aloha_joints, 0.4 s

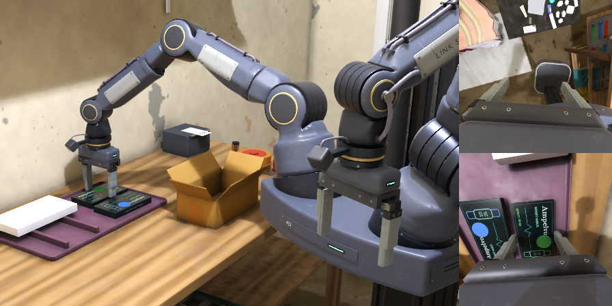R joints 69 52 10 60 -21 52 -73, 302 -701 30, 0 1 -100, 34 -94 -1, 77. L joints -1 6 -1 116 -23 61 11, 360 263 276, 0 0 -100, 0 -100 0, 110. Torso joints 586. Base. Camera 1030 858 691, -57 -76 -31, -81 59 2
[-0.014, 0.097, -0.023, 2.021, -0.402, 1.058, 0.197, 1.00, 1.202, 0.906, 0.172, 1.054, -0.367, 0.905, -1.276, 0.70, 0.586, 0.000, 0.000, 0.000]

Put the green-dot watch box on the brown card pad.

[-0.014, 0.096, -0.023, 2.021, -0.401, 1.059, 0.195, 1.00, 1.205, 0.852, 0.177, 1.085, -0.359, 0.918, -1.279, 0.64, 0.586, 0.000, 0.000, 0.000]
